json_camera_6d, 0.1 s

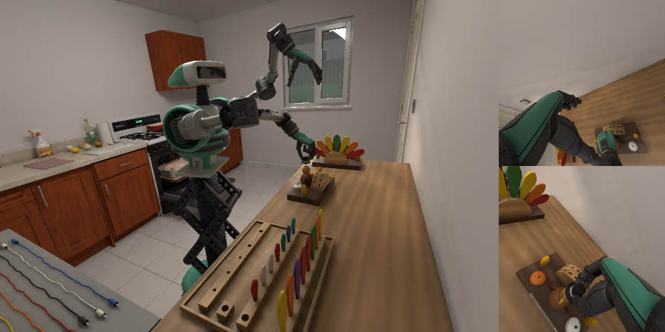R 274 -40 1119, 8 94 33, 97 -1 -23, 15, tips 15 30 124, 24 61 126, 5 60 125, -10 42 56, -22 42 51. L 222 -340 947, 8 94 33, -97 -1 25, 96, tips 15 12 123, 21 -106 124, 4 -106 125, -13 -107 122, -28 -104 102. Base. Camera 1402, -8 -94 -33
{"right": {"position": [0.274, -0.040, 1.119], "rotation": [0.212, -0.339, 0.917, 0.974, -0.007, -0.228], "gripper": 0.015, "thumb": [0.015, 0.030, 0.124], "index": [0.024, 0.061, 0.126], "middle": [0.005, 0.060, 0.125], "ring": [-0.010, 0.042, 0.056], "little": [-0.022, 0.042, 0.051]}, "left": {"position": [0.222, -0.340, 0.947], "rotation": [-0.235, 0.336, -0.912, -0.969, -0.006, 0.247], "gripper": 0.096, "thumb": [0.015, 0.012, 0.123], "index": [0.021, -0.106, 0.124], "middle": [0.004, -0.106, 0.125], "ring": [-0.013, -0.107, 0.122], "little": [-0.028, -0.104, 0.102]}, "base": [0.000, 0.000, 0.000]}

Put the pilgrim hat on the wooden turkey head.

{"right": {"position": [0.274, -0.039, 1.119], "rotation": [0.212, -0.336, 0.918, 0.973, -0.013, -0.230], "gripper": 0.000, "thumb": [0.017, 0.047, 0.119], "index": [0.022, 0.051, 0.122], "middle": [0.006, 0.052, 0.122], "ring": [-0.011, 0.043, 0.056], "little": [-0.021, 0.041, 0.051]}, "left": {"position": [0.221, -0.341, 0.947], "rotation": [-0.235, 0.336, -0.912, -0.969, -0.006, 0.247], "gripper": 0.096, "thumb": [0.015, 0.012, 0.123], "index": [0.021, -0.106, 0.124], "middle": [0.004, -0.106, 0.125], "ring": [-0.013, -0.107, 0.122], "little": [-0.028, -0.104, 0.102]}, "base": [0.000, 0.000, 0.000]}
